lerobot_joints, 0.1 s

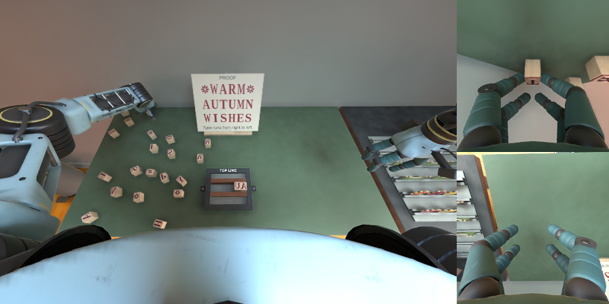R joints 121 110 -110 128 -92 104 110, 307 -430 194, 0 0 -100, 0 100 0, 44, tips 19 -30 131, 19 30 131, -19 30 131, -19 -30 131. L joints 80 37 -111 55 51 -48 -6, 688 412 41, 53 41 -74, -61 79 0, 18, tips 18 17 131, 19 -18 131, -19 -11 129, -19 11 129. Torso joints 698. Base. Head 0 60. Camera 120 -1 581, 50 0 -87, 0 -100 0
{"right_j1.pos": 121.4, "right_j2.pos": 109.8, "right_j3.pos": -110.1, "right_j4.pos": 128.1, "right_j5.pos": -92.2, "right_j6.pos": 103.9, "right_j7.pos": 109.9, "right_grip.pos": 39, "right_thumb_x.pos": 18.6, "right_thumb_y.pos": -29.8, "right_thumb_z.pos": 131.0, "right_index_x.pos": 18.6, "right_index_y.pos": 30.1, "right_index_z.pos": 131.2, "right_middle_x.pos": -18.6, "right_middle_y.pos": 30.1, "right_middle_z.pos": 131.2, "right_ring_x.pos": -18.6, "right_ring_y.pos": -30.1, "right_ring_z.pos": 131.2, "left_j1.pos": 80.1, "left_j2.pos": 36.9, "left_j3.pos": -110.7, "left_j4.pos": 55.3, "left_j5.pos": 51.0, "left_j6.pos": -47.9, "left_j7.pos": -6.2, "left_grip.pos": 16, "left_thumb_x.pos": 18.2, "left_thumb_y.pos": 17.0, "left_thumb_z.pos": 130.6, "left_index_x.pos": 18.6, "left_index_y.pos": -17.6, "left_index_z.pos": 130.8, "left_middle_x.pos": -18.6, "left_middle_y.pos": -11.3, "left_middle_z.pos": 129.0, "left_ring_x.pos": -18.6, "left_ring_y.pos": 10.9, "left_ring_z.pos": 129.2, "t1.pos": 698.3, "forward.pos": 0.0, "left.pos": 0.0, "turn_left.pos": 0.0, "pan.pos": -0.1, "tilt.pos": 60.2}

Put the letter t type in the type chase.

{"right_j1.pos": 121.4, "right_j2.pos": 109.9, "right_j3.pos": -110.1, "right_j4.pos": 128.2, "right_j5.pos": -92.2, "right_j6.pos": 104.0, "right_j7.pos": 109.9, "right_grip.pos": 39, "right_thumb_x.pos": 18.6, "right_thumb_y.pos": -29.8, "right_thumb_z.pos": 130.6, "right_index_x.pos": 18.6, "right_index_y.pos": 30.2, "right_index_z.pos": 130.9, "right_middle_x.pos": -18.6, "right_middle_y.pos": 30.2, "right_middle_z.pos": 130.9, "right_ring_x.pos": -18.6, "right_ring_y.pos": -30.1, "right_ring_z.pos": 130.9, "left_j1.pos": 81.9, "left_j2.pos": 38.4, "left_j3.pos": -110.2, "left_j4.pos": 58.0, "left_j5.pos": 51.3, "left_j6.pos": -49.7, "left_j7.pos": -6.8, "left_grip.pos": 3, "left_thumb_x.pos": 18.2, "left_thumb_y.pos": 11.2, "left_thumb_z.pos": 128.8, "left_index_x.pos": 18.6, "left_index_y.pos": -9.8, "left_index_z.pos": 128.3, "left_middle_x.pos": -18.6, "left_middle_y.pos": -7.9, "left_middle_z.pos": 128.2, "left_ring_x.pos": -18.6, "left_ring_y.pos": 8.4, "left_ring_z.pos": 128.1, "t1.pos": 698.3, "forward.pos": 0.0, "left.pos": -0.1, "turn_left.pos": 0.0, "pan.pos": 0.1, "tilt.pos": 60.1}
